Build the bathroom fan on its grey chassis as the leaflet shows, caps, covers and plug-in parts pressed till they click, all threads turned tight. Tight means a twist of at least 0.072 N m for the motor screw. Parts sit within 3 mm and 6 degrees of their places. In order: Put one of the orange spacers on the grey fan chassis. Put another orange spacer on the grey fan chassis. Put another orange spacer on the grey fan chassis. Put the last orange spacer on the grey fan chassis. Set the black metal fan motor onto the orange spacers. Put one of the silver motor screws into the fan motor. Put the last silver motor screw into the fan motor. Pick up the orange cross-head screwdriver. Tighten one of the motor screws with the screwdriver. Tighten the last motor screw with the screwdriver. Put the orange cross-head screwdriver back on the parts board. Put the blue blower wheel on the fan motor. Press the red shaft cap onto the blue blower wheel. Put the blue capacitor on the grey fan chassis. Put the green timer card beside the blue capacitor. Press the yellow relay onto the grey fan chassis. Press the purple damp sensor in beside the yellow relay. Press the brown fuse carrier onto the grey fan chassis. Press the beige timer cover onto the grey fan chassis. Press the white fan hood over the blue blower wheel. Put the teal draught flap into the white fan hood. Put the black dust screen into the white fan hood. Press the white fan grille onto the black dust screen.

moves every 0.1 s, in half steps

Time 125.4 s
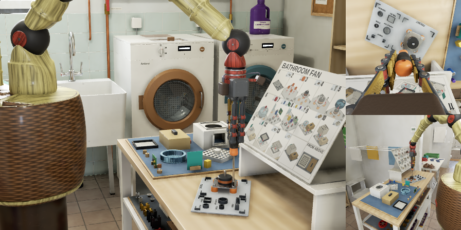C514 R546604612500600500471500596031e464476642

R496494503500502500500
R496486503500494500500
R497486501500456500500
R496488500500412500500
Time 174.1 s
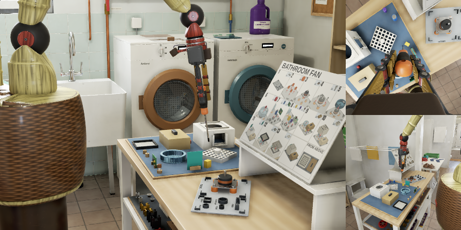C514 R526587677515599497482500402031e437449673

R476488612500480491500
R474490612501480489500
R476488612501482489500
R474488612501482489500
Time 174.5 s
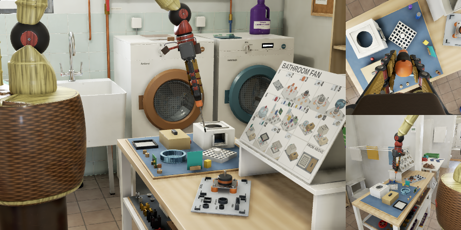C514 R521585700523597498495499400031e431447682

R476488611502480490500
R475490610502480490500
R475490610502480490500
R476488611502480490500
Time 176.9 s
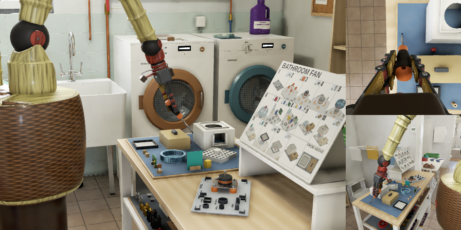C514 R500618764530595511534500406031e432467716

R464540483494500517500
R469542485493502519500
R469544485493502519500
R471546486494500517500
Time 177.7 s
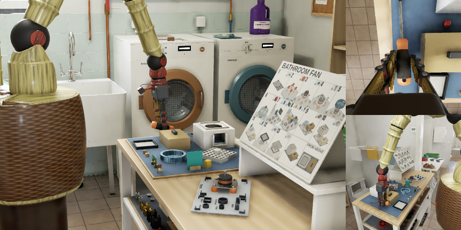C514 R490637760507600502533500406031e444476724

R492534494497500512500
R495528496498500510500
R496522498497500507500
R496512498
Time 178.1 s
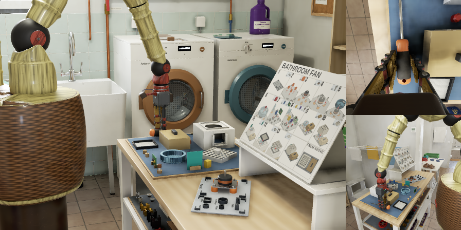C514 R489644760501600500533499406031e447482727

hold
hold
hold
hold
hold
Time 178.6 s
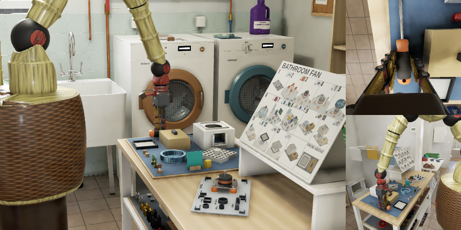C514 R489644760501600500533499406031e448483727

R502496496
R504496495
hold
R503496495
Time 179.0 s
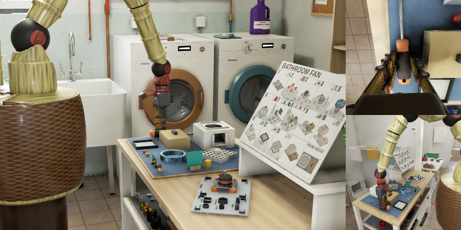C514 R489644759501600500533499406031e448483727

hold
hold
R499496497500500500510
R499496497500500500507
hold
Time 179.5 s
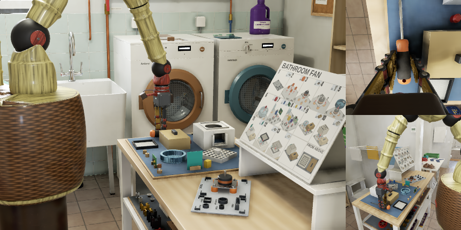C514 R489644759501600500533499406031e448483727

hold
hold
hold
R499498497
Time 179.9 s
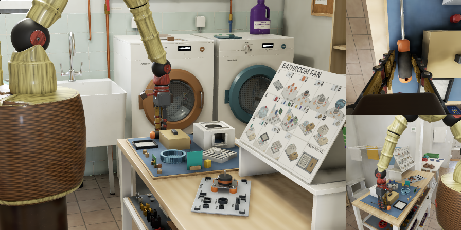C514 R489644759501600500533499406038e448483727

hold
hold
hold
R499480497
R500460496
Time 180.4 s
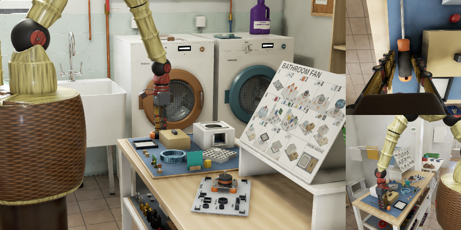C514 R489642759501600500533499406038e448482727

R502436492
R500426482502500501489
R504428469
R508442451
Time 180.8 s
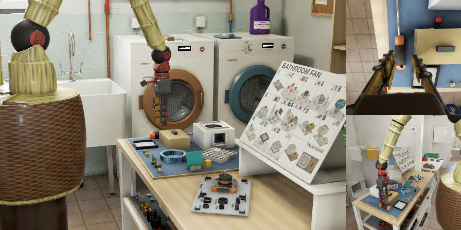C514 R490628755501600501533500406038e444472721

R513458431
R516470415
R518484400
R520494392498500499500
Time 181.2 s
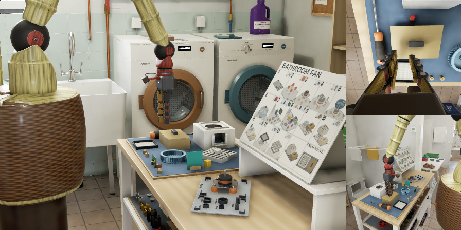C514 R493623737500600501533501406027e444465710

R519502390
R517506389
R518506391
R518508391
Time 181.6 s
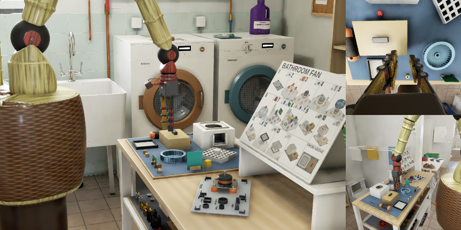C514 R497625714500600501533501406027e448464697

R520510392
R519516394
R515528403
R512536419
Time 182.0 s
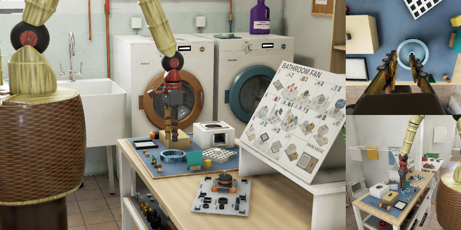C514 R501630693500600501533501406027e453466685

R507538448
R503534475
R499520493
R498506499
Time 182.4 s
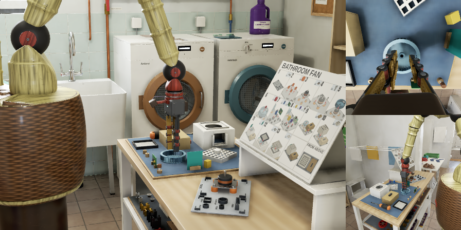C514 R502636688500600501533501406027e457472682

hold
hold
hold
R497496501
R496496503
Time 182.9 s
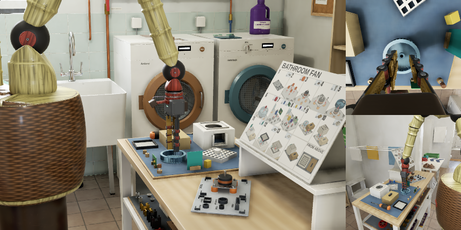C514 R502636688501600500533500406027e457472682

hold
hold
hold
R493508501
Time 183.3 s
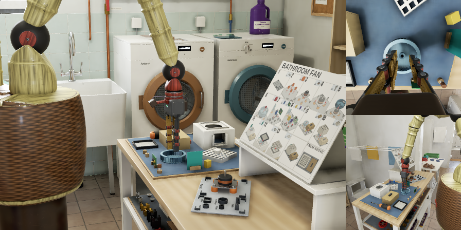C514 R502636688501600500533500406027e457472682

R489520504
R489528504
R495528502500500500481
R496524500
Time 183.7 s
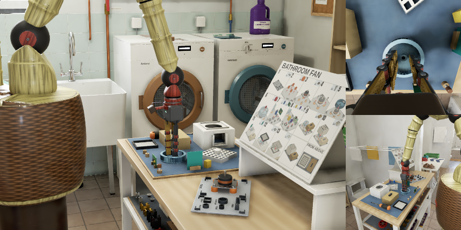C514 R501642689500600500533500406027e460476683

R496518500
R498508499
hold
hold
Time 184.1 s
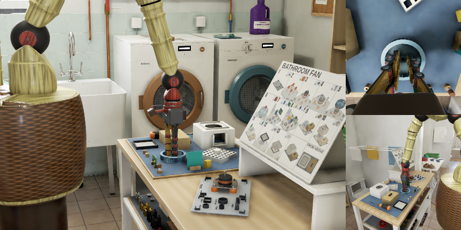C514 R501644689500600500533500406016e461478683

R497498501
hold
hold
R498478499
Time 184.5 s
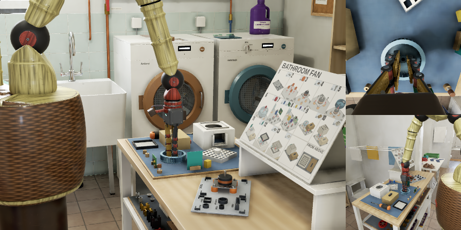C514 R500644689500600500533500406015e461478683

R499458497
R504432491
R508420479
R519422465
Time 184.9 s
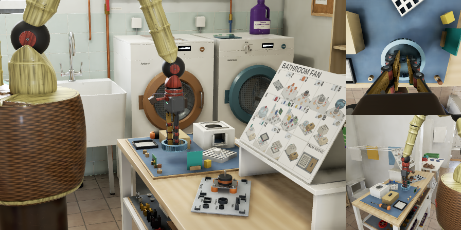C514 R502631686501600501533500406015e455469681

R527434453
R536450437
R546462427
R549480415
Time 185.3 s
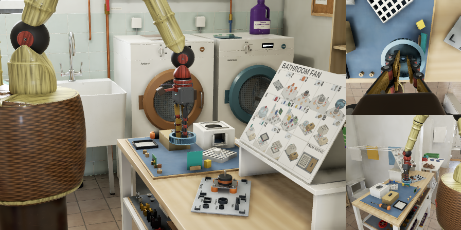C514 R510622672500600501533501406015e453464673

R553490408
R554496404
R555498402
R558500401
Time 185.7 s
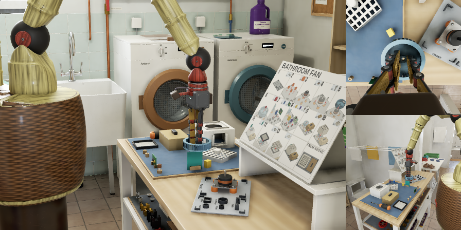C514 R523622652500600501533501406015e458468661

R558500401496500498500
R558502401
R555504402
R553508406
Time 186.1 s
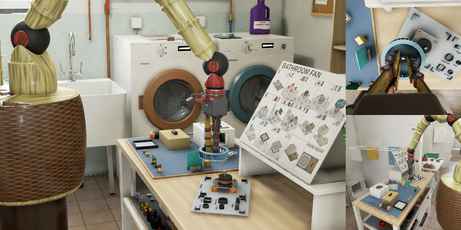C514 R535623631500600501533501406015e464476650

R548512417
R532520442
R516522470
R505512489
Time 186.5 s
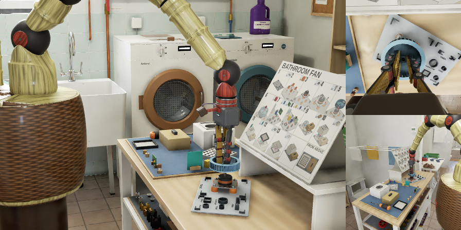C514 R541628620500600500533500406015e469485643

hold
hold
hold
R497498501
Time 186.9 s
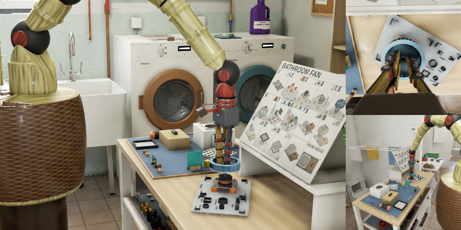C514 R541628620500600500533500406015e469485643

R497500501
R497500501
R497500501
R497500501
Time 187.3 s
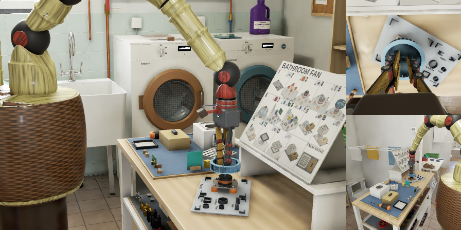C514 R542629620500600500533500406015e469486643

R496502500
R496502500
R497502501
R497502501
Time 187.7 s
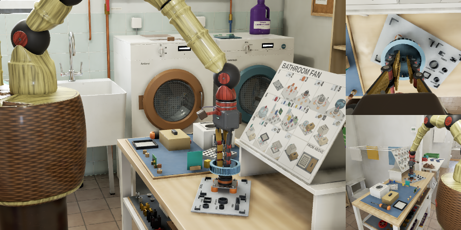C514 R541630620500600500533500406015e470486643

R497504501
R496506500
R496508500
R496506500
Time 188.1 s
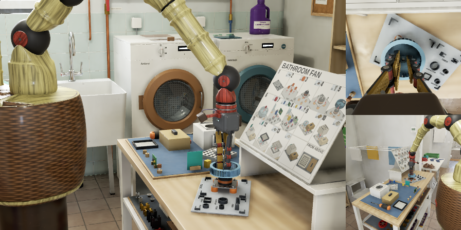C514 R542632620500600500533500406015e470488643

R496506500
R496508500
R496508500
R497508501
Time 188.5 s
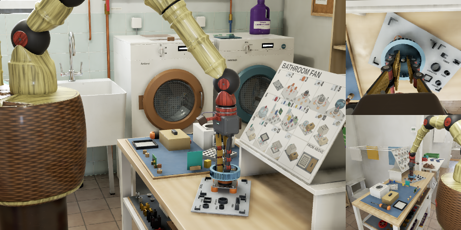C514 R542634620500600500533500406015e471489643

hold
R497496501
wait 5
R496494500500500500511
hold
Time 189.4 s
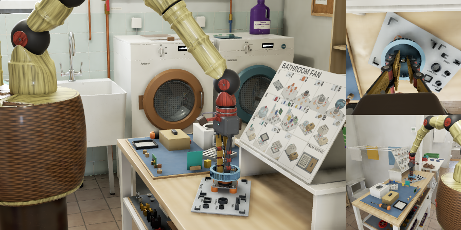C514 R542634620500600500533500406015e471490643

hold
hold
hold
hold
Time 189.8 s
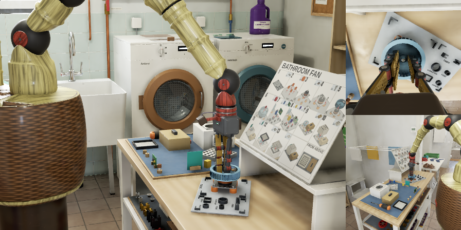C514 R541634620500600500533500406024e471489643

hold
hold
R497478501
R496460503
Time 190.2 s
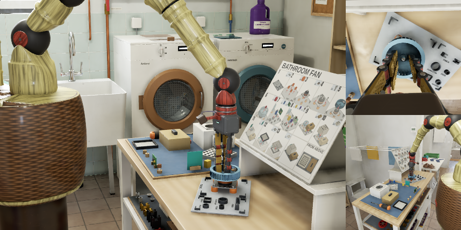C514 R541632620500600500533500406026e471489643

R496446514500502500500
R490448531500502500540
R487454560500502500540
R479464585500504500540
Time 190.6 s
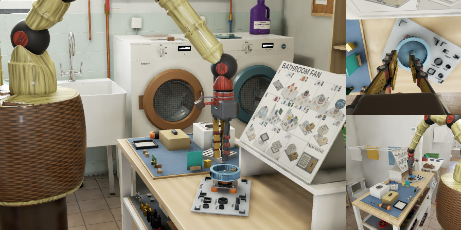C514 R540623629501600500532500405027e467481647

R475474603502504501540
R475482608502504501540
R475486610502504501540
R475488610502504501539
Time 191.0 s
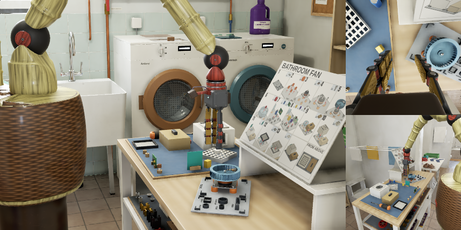C514 R535619652500600500529500404058e464474659

R473490609502504501500
R473492609502504501500
R475490610502506501500
R475490610
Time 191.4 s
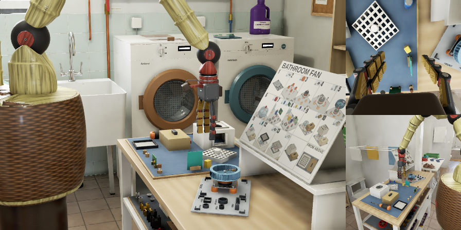C514 R531618674500600500525500403084e461470672

R475490610500504500500
R475492610502504501500
R475490610503504499500
R475490608502504501500
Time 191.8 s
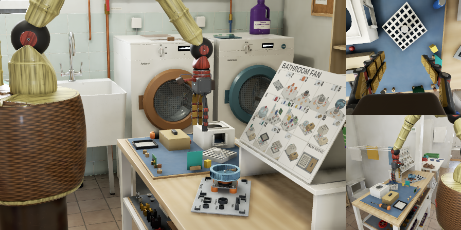C514 R526617697500600499522499403084e458468684

R473490609502506501500
R475490610
R475490610503504499500
R475492610503504499500
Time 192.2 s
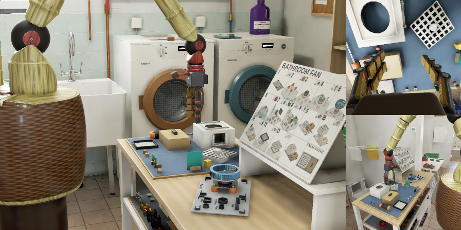C514 R521616720500600500519499402084e455468696

R474496607502504501500
R475504603502504501500
R479516592502504501500
R484530576
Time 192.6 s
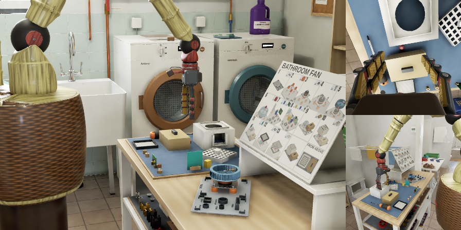C514 R517618741500600499516499401084e453471708

R487548556502502501500
R491558538503502499500
R493556519
R497542507
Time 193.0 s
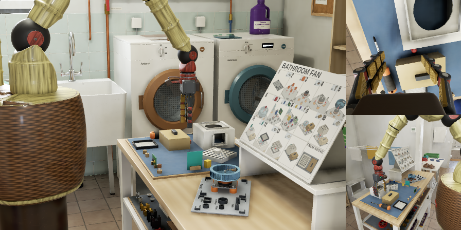C514 R516630749500600500515500401084e456479715

R496522498
hold
R499496497
hold
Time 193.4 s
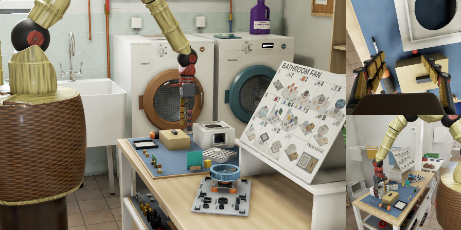C514 R515632749500600500515500401084e457481715

hold
hold
hold
R499498497
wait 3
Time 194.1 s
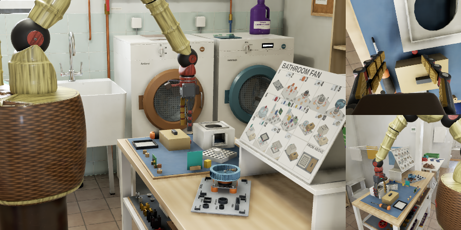C514 R516632748500600500515500401084e457481715

R502514496
R503532495
R503546495
R502546496
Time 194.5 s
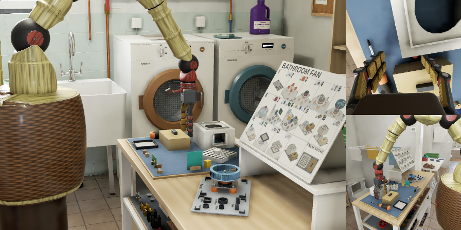C514 R517640748500600500515500401084e459486716

R499540497
R498528499
R496512498
hold
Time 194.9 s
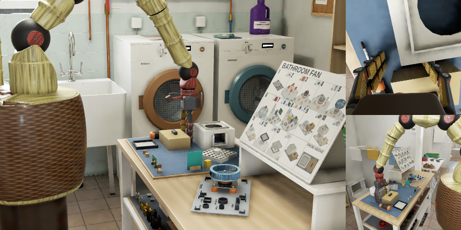C514 R516645748500600500515500401084e462491717

R498496499
R500496500500500500460
R500498500500500500460
R498496499500500500460
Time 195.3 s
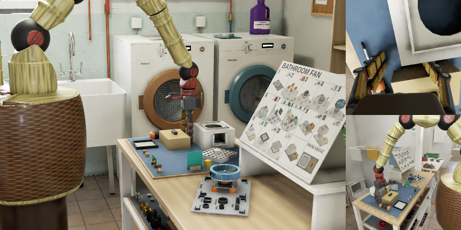C514 R517645748500600500515500401084e462491717

hold
R498496499500500500460
R499498497500500500460
R499498497500500500460
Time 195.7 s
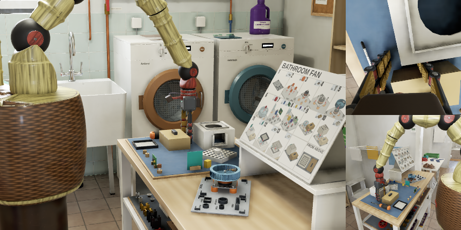C514 R516645748500600500515500401055e462491717

R498496499500500500460
R497496501500500500460
R498498499500500500465
hold
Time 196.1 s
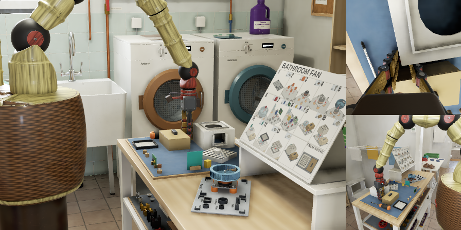C514 R516645748500600500515500401019e462491717

hold
hold
R498496499
hold
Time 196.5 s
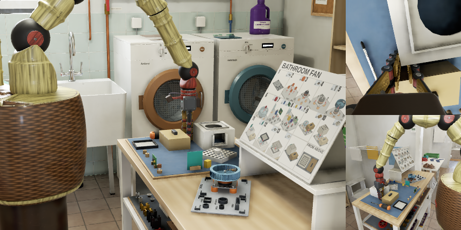C514 R516645748500600500515500401014e462491717

hold
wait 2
R499494497
hold
R498494499
